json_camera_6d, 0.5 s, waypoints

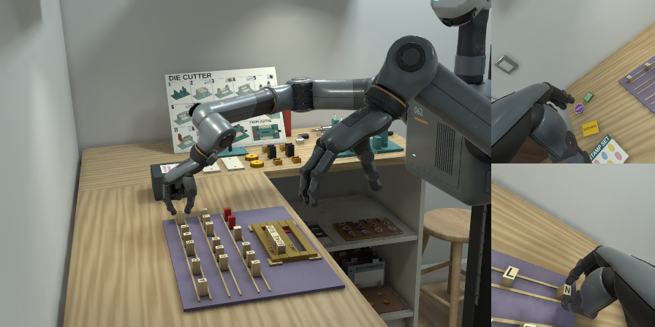R -167 114 1542, 3 95 30, -100 0 9, 8, tips 17 29 124, 25 63 125, 6 44 75, -13 40 66. L 153 39 960, 4 95 31, 96 -12 24, 96, tips 17 13 122, 29 -106 123, 6 -107 125, -18 -107 121. Camera 1449, -4 -95 -31
{"right": {"position": [-0.167, 0.114, 1.542], "rotation": [-0.086, 0.299, -0.950, -0.996, 0.005, 0.091], "gripper": 0.008, "thumb": [0.017, 0.029, 0.124], "index": [0.025, 0.063, 0.125], "middle": [0.006, 0.044, 0.075], "ring": [-0.013, 0.040, 0.066]}, "left": {"position": [0.153, 0.039, 0.960], "rotation": [-0.261, -0.289, 0.921, 0.965, -0.115, 0.237], "gripper": 0.096, "thumb": [0.017, 0.013, 0.122], "index": [0.029, -0.106, 0.123], "middle": [0.006, -0.107, 0.125], "ring": [-0.018, -0.107, 0.121]}}

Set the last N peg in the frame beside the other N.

{"right": {"position": [-0.166, 0.123, 1.545], "rotation": [-0.089, 0.299, -0.950, -0.996, 0.001, 0.093], "gripper": 0.000, "thumb": [0.018, 0.037, 0.122], "index": [0.024, 0.055, 0.123], "middle": [0.006, 0.044, 0.072], "ring": [-0.013, 0.040, 0.063]}, "left": {"position": [0.153, 0.039, 0.960], "rotation": [-0.262, -0.289, 0.921, 0.964, -0.115, 0.238], "gripper": 0.096, "thumb": [0.017, 0.013, 0.122], "index": [0.029, -0.106, 0.123], "middle": [0.006, -0.107, 0.125], "ring": [-0.018, -0.107, 0.121]}}
